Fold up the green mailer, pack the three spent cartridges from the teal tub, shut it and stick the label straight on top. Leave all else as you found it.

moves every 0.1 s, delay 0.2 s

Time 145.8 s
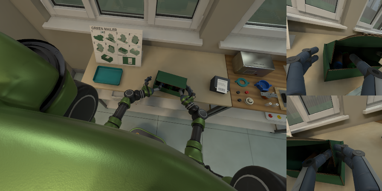C567 R584698348508522597598516488000t500492645i512506645m488508646e562654220 L528694356558518580582489443080t500549645i512452647m488451646e454652247

L502433479549524507500
L510427502551526509500
L516429528550528512500
L521437548548529515500
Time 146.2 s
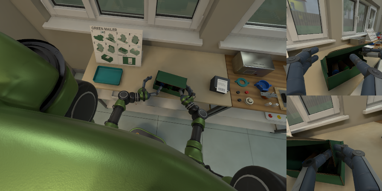C567 R584698348508522597598516488000t500492645i512505645m488508646e562654221 L527677347572492569569520430080t500549645i512452647m488451646e455650241

L526457559548528518500
L531479562549527518500
L536505556551526518500
L540526548551525518500
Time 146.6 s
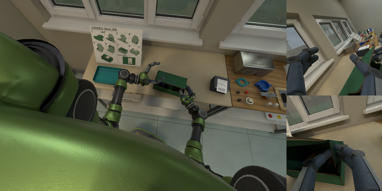C567 R584698348508522597598516488000t500492645i512505645m488508646e562654220 L535659360592477533539567437080t500549645i512452647m488451646e461654263

L542542538550526519500
L542549532549527520500
L542551527547531522500
L542551524545533523500
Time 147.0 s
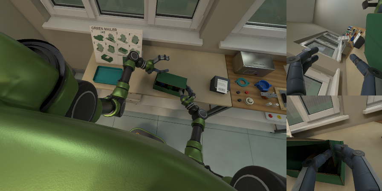C567 R584698347508522597598516488000t500492645i512505645m488508646e562654220 L548667374599488494510597478080t500549645i512452647m488451646e468650295

L542550521542536524500
L540549516540537524500
L535549505539538524500
L527547493538537522500
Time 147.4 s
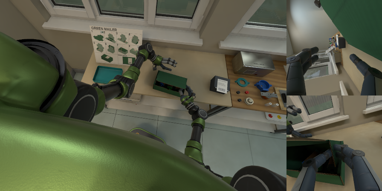C567 R584698347508522597598516488000t500492645i512505645m488508646e561654220 L561684382589523461488595528080t500549645i512452647m488451646e481638318

L514536482531527515500
R499501499t500524485i500486494m500481490 L502521477523515507500
L496508480513505502500
hold
